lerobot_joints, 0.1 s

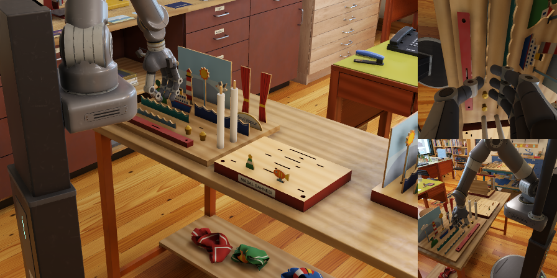R joints -64 38 -24 119 24 26 -5, 428 328 138, 12 3 -99, 95 28 12, 11, tips 0 -19 174, 30 14 177, 0 15 177, -30 14 177. Torso joints 873. Base. Camera -412 -1423 917, 45 77 -44, 86 -50 0
{"j1.pos": -64.0, "j2.pos": 38.3, "j3.pos": -23.7, "j4.pos": 118.6, "j5.pos": 23.6, "j6.pos": 25.6, "j7.pos": -4.5, "grip.pos": 7, "thumb_x.pos": 0.0, "thumb_y.pos": -19.1, "thumb_z.pos": 174.3, "index_x.pos": 30.3, "index_y.pos": 14.2, "index_z.pos": 177.4, "middle_x.pos": 0.0, "middle_y.pos": 14.8, "middle_z.pos": 177.0, "ring_x.pos": -30.3, "ring_y.pos": 14.1, "ring_z.pos": 177.2, "t1.pos": 872.9, "forward.pos": 0.0, "left.pos": 0.0, "turn_left.pos": 0.0}

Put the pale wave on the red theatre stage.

{"j1.pos": -66.4, "j2.pos": 43.1, "j3.pos": -22.3, "j4.pos": 114.3, "j5.pos": 25.4, "j6.pos": 24.9, "j7.pos": -1.2, "grip.pos": 8, "thumb_x.pos": 0.0, "thumb_y.pos": -20.2, "thumb_z.pos": 175.4, "index_x.pos": 30.3, "index_y.pos": 16.3, "index_z.pos": 177.9, "middle_x.pos": 0.0, "middle_y.pos": 16.1, "middle_z.pos": 178.0, "ring_x.pos": -30.3, "ring_y.pos": 16.6, "ring_z.pos": 177.8, "t1.pos": 872.9, "forward.pos": -0.1, "left.pos": 0.0, "turn_left.pos": 0.0}
